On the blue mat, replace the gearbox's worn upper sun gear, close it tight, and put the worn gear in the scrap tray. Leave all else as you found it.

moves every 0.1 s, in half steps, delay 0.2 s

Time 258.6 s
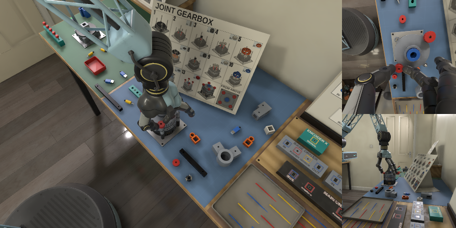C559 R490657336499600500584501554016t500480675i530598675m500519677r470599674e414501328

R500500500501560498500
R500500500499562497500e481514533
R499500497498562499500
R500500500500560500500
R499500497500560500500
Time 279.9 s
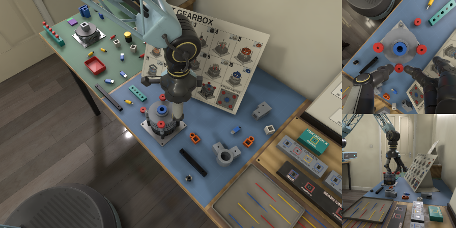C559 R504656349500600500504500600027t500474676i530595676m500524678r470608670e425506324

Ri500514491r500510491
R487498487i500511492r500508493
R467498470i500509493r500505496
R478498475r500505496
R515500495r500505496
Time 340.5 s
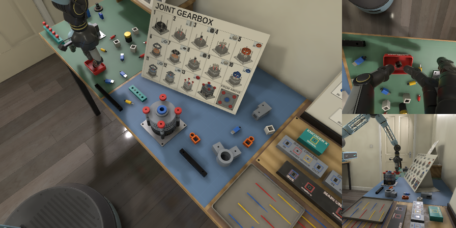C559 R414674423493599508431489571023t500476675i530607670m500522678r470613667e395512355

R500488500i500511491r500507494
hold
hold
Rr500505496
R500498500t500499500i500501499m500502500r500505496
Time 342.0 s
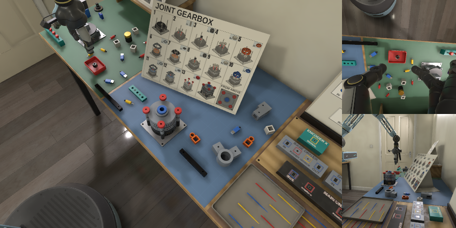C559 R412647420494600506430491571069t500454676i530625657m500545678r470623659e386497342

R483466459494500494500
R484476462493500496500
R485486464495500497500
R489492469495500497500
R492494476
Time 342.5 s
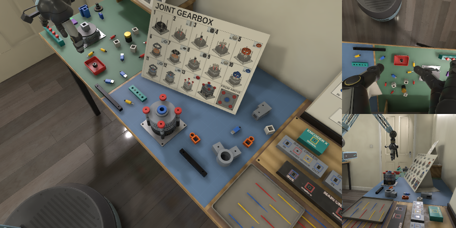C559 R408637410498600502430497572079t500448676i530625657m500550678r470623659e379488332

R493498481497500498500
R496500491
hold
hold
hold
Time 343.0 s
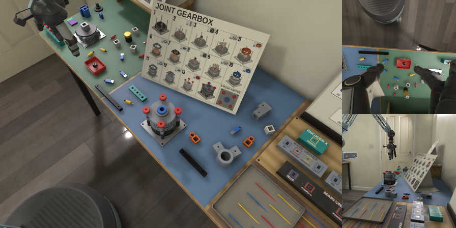C559 R406636405500600500430500572079t500448676i530625657m500550678r470623659e376486329

hold
hold
hold
hold
hold
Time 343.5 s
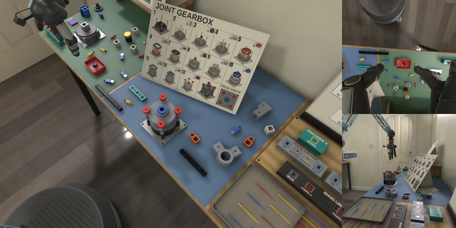C559 R406636405500600500430500572079t500448676i530625657m500550678r470623659e376486329

hold
hold
hold
hold
hold
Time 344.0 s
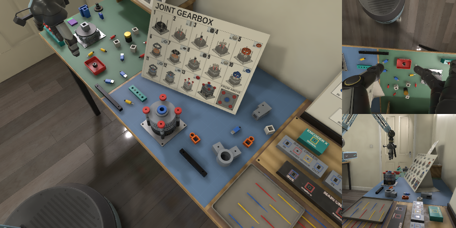C559 R406636405500600500430500572079t500448676i530625657m500550678r470623659e376486329

done
